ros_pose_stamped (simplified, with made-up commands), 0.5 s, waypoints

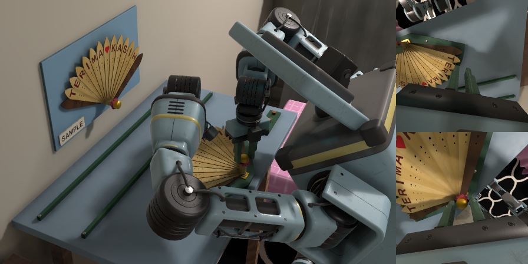R 359 -2 879, 0 0 -100, -62 -79 0, 34. L 460 178 944, 0 -1 -100, 50 87 -1, 14. Base. Camera 45 1042 1700, 33 -75 -57, -91 -42 3
right_pose: {position: {x: 0.3594, y: -0.0016, z: 0.8795}, orientation: {x: 0.945, y: -0.326, z: 0.002, w: 0.002}}
right_gripper: {position: 0.0339}
left_pose: {position: {x: 0.4600, y: 0.1783, z: 0.9442}, orientation: {x: 0.259, y: 0.966, z: -0.004, w: 0.001}}
left_gripper: {position: 0.0145}
base: {forward: 0.0000, left: 0.0000, turn_left: 0.000}

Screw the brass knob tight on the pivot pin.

right_pose: {position: {x: 0.3597, y: -0.0013, z: 0.8798}, orientation: {x: 0.976, y: 0.219, z: 0.002, w: 0.000}}
left_pose: {position: {x: 0.4598, y: 0.1772, z: 0.9435}, orientation: {x: 0.259, y: 0.966, z: -0.004, w: 0.001}}
base: {forward: 0.0001, left: -0.0002, turn_left: 0.000}
